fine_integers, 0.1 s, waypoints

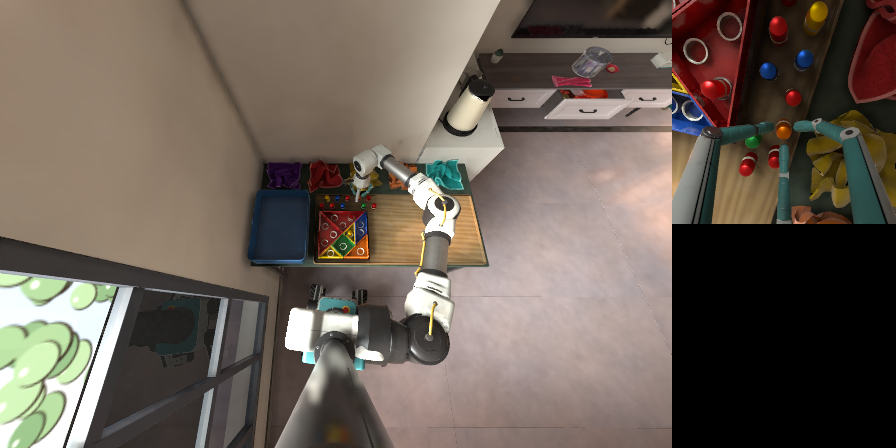R 648 -49 776, 0 0 -100, 99 -15 0, 33, tips 0 -23 199, 20 11 200, -20 11 200. Base. Camera 78 1 1830, 36 4 -93, 11 -99 0
64822,-4853,77604,23801,20490,14,3321,0,-2316,19928,2002,1141,19969,-1972,1149,19952,0,0,0

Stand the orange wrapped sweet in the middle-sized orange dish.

64822,-4853,76404,23939,20428,-44,2419,0,-2216,19927,1802,1041,19969,-1772,1049,19952,1,15,0
